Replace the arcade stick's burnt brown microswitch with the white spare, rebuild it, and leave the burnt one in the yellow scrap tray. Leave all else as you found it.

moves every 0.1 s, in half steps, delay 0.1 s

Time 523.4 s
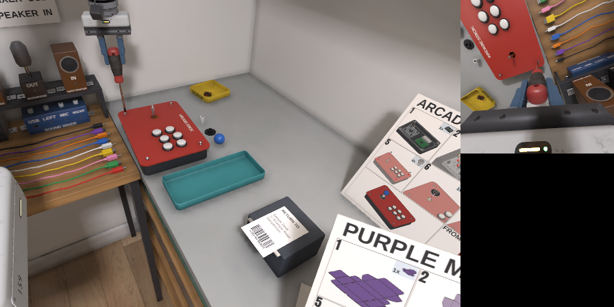C539 R425586448500600500403500476031e412483367

R500500502500386498500
R498500502500384498500
R496500502500384498500
R498500500500392500500
R500506500500432500500
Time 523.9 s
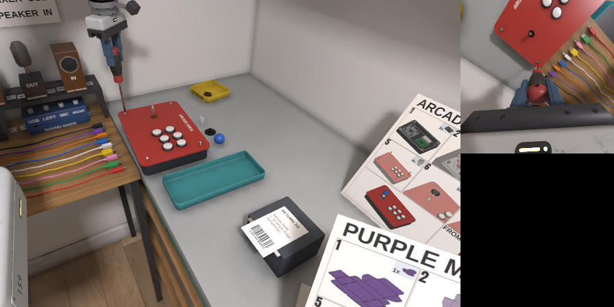C539 R425586449500600500486500401031e412484367

R500512500500482500500
R500510500500540500500
R502504498500584500500
R502502498502604500500
R502502498500608500500
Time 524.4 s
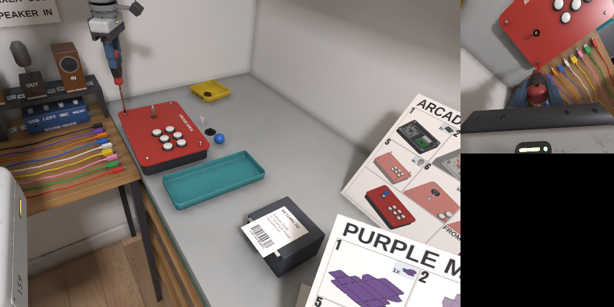C539 R425588449500600500494500400031e412485368

R502502500500608500500
R502502498500608500500
R500502498502608500500
R500502498502608500500
R500502498500608500500
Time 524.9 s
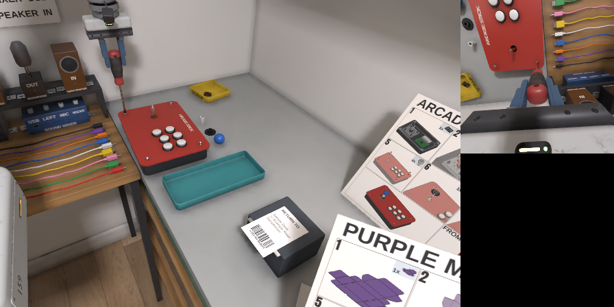C539 R425588448500600500408500460031e413484367

R500502500500608500500
R500502500500608500500
R500502500500608500500
R500502498500608500500
R500502498500608500500
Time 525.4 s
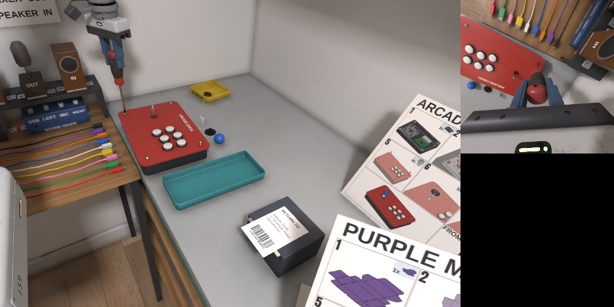C539 R425588448500600499417500556031e413484367

R498502500500608500500
R498502500500602500500
R500502500500566500500
R500502500500526500500
hold
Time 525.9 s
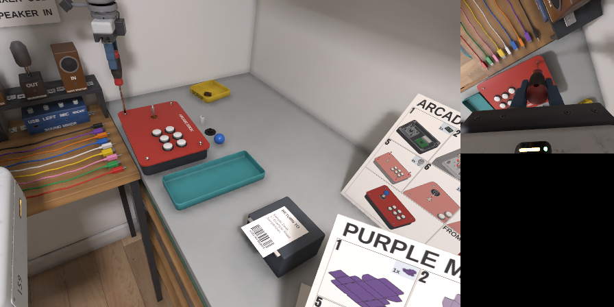C539 R424588448500600500489500599031e412484367

hold
R500502500500530500500
R498502500500556500500
R498502502500566500500
R500502502500564500500
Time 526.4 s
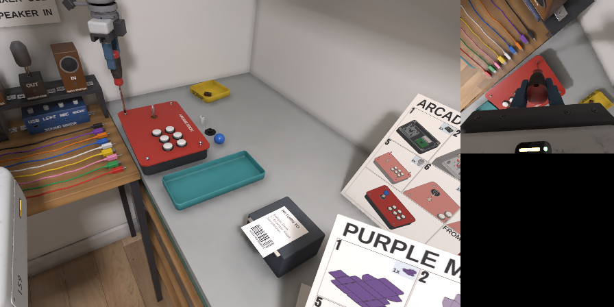C539 R424588448500600500510500599031e412484367

R500502502500542500500
R500502500500518500500
hold
hold
R500502500500502500500
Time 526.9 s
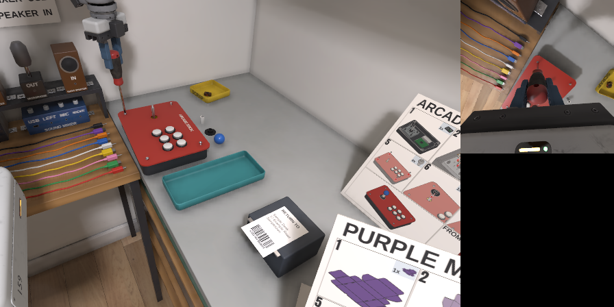C539 R424588448500600500538500593031e412484367

R500502500500498500500
hold
hold
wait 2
R502472500500494500500
R504446502500486500500
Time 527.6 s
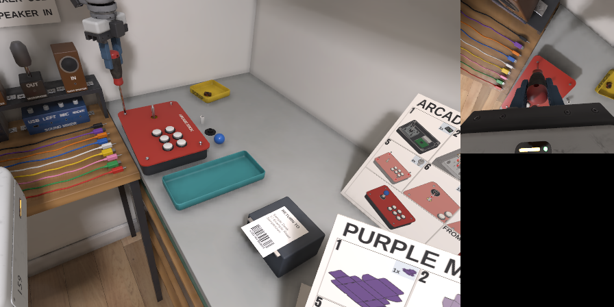C539 R424588448500600500537500593031e412484367

R510438503500464500500
R515458508500440498500
R521478512500422498500
R523490513500412500500
R525496513500402500500
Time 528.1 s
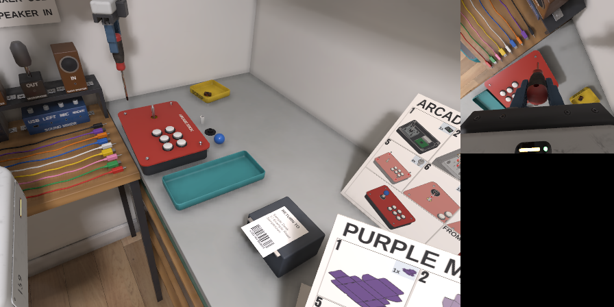C539 R427577450500600500496500600031e413482364

R526500515500396498500
R528500515500392498500
R528498515500392498500
R528498515500392498500
R526498515500392498500
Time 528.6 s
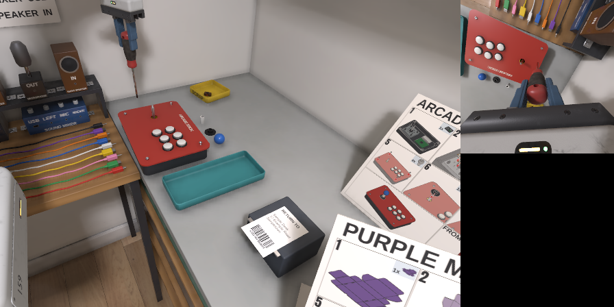C539 R434576454500600500416500554031e417485368

R526500515500392498500
R528500515500392500500
R528498515500392500500
R528500515500392498500
R528500515500392498500
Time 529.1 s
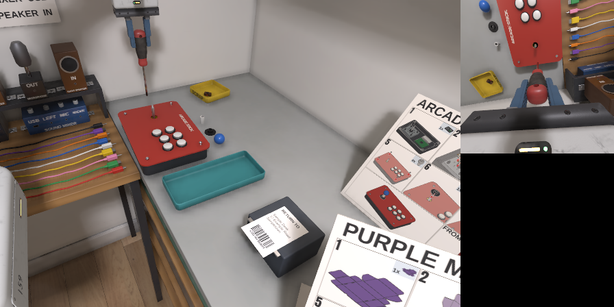C539 R442576458499600500414500449031e420490371

R529500513500392498500
R528498515500392498500
R526498515500392498500
R526500515500392500500
R526500515500392500500
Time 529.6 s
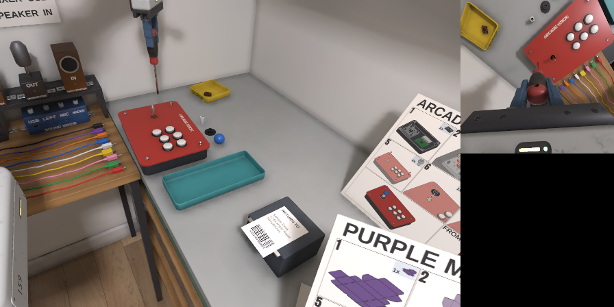C539 R450576462500600500498500400031e424496375

R529500513500392498500
R526498515502394498500
R523498513500410500500
R517498510500430500500
R509500505500460500500
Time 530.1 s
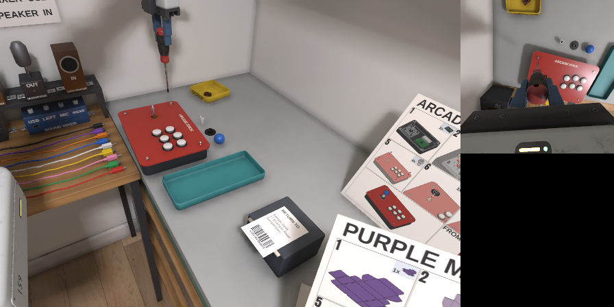C539 R457576466500600500578500437031e428503378

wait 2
R500500500500500500500
hold
R500502500
R500514500
R502528502
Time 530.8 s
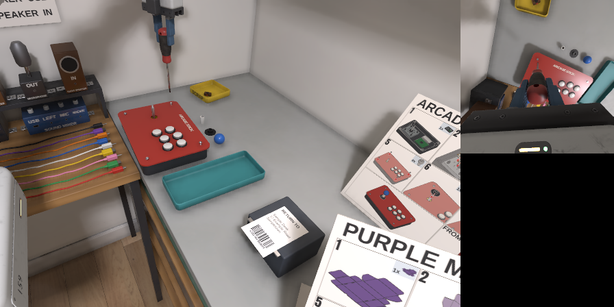C539 R458577467500600500585500447031e429505379

R502538502
R500538500
R498528500
R498516500
R500510500
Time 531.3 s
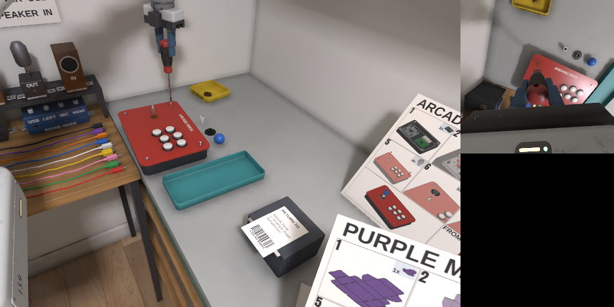C539 R458585467500600500585500447031e429507380

R500508500500508500500
R502504500500548500500
R502502500500592500500
R502502500500614500500
R502502498500620500500
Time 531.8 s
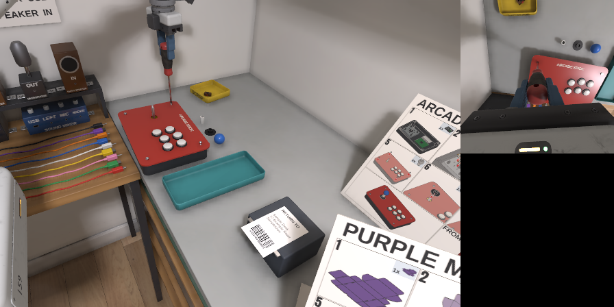C539 R458587467500600500561500421031e430508381

R502502498500620500500
R502502498500620502500
R502502498500618502500
R500502498500618500500
R500502498500620500500
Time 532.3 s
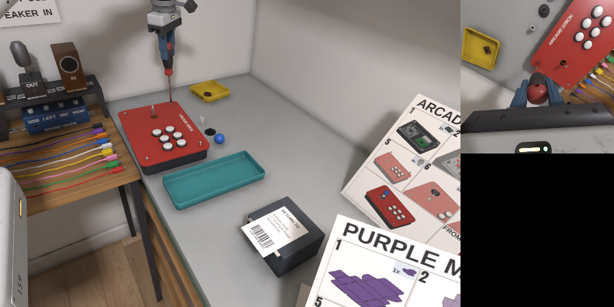C539 R459587467500600500456500410031e430508381

R500502498500620500500
R500502498500618502500
R498502498500618500500
R498502500500620500500
R498502500500620500500
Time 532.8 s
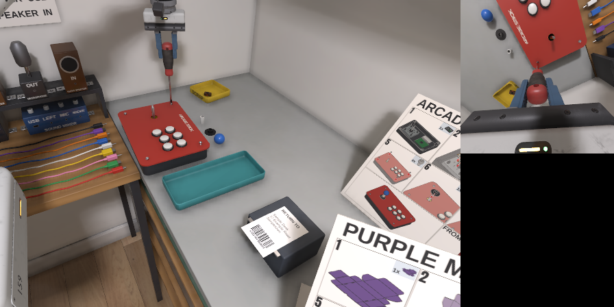C539 R459587466500600500400500499031e430507380

R498502500500618502500
R498502500500618500500
R498502500500620500500
R498502500500620500500
R500502502500618500500
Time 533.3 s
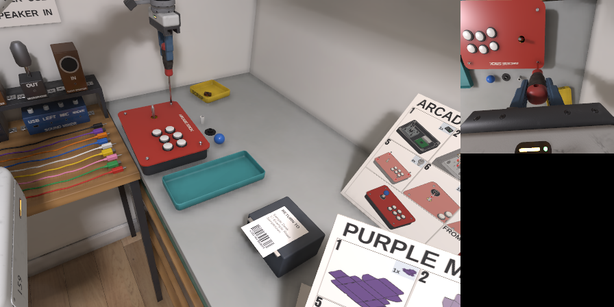C539 R458587466500600500445500584031e429507380

R500502502500618500500
R500502502500620500500
R500502502502620500500
R500502502500620500500
R500502502500618500500
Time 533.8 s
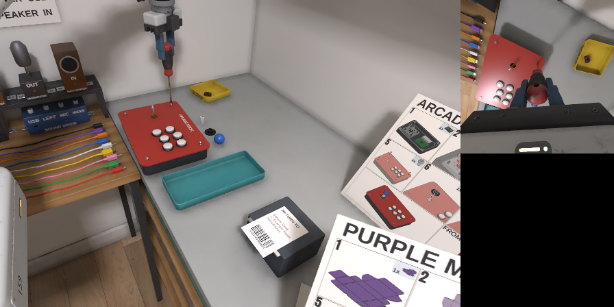C539 R458587467500600500560500580031e429507380

R500502502500618500500
R502502502500612500500
R502502502500570500500
R500502500500526500500
hold
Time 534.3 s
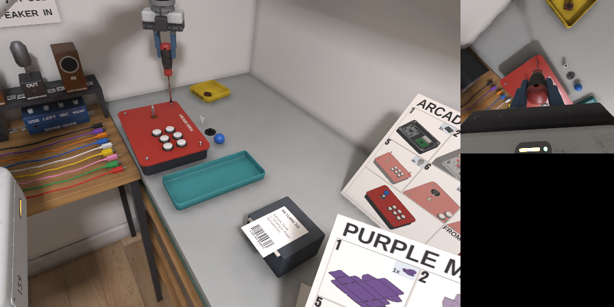C539 R458587467500600500600500496031e429508381

R500502500
R500500500
R500494500
R500488500500490500500
R498488498500450500500
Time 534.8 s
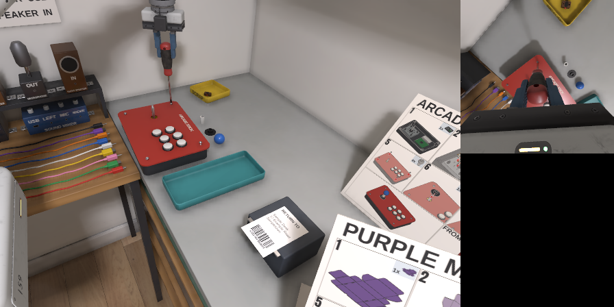C539 R458587467500600500600500495031e429507381

R498494498500408498500
R498498498500388498500
R500498498500386500500
R500498498500386500500
R502500498500384500500
